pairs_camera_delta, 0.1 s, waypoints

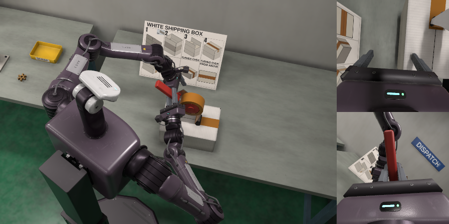R 14 -88 1671, -4 -94 34, 67 -28 -69, 22. L 64 -92 1867, 42 60 68, -21 80 -57, 110. Base. Camera 1639, 3 -55 -84

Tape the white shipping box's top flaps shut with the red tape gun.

R: position x=-41 y=+2 z=+21 rotation rx=-2.1 ry=+6.5 rz=-4.5 grip=-22 | L: position x=+0 y=+4 z=+9 rotation rx=+1.9 ry=-0.3 rz=-0.2 grip=-1 | base forward=+0 left=+0 turn_left=+0.0
